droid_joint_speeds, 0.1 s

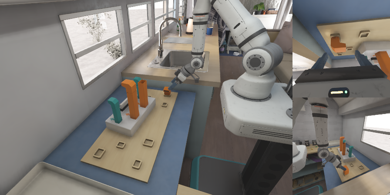R joints 36 41 141 -33 -43 -2, 459 -188 115, 65 -2 -76, 4 100 1, 90. Torso joints 610. Camera 315 735 628, 28 -79 -55, -95 -30 -6

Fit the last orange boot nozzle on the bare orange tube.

[0.03, 0.10, -0.07, -0.02, -0.03, -0.02, 0.18, 0.000]
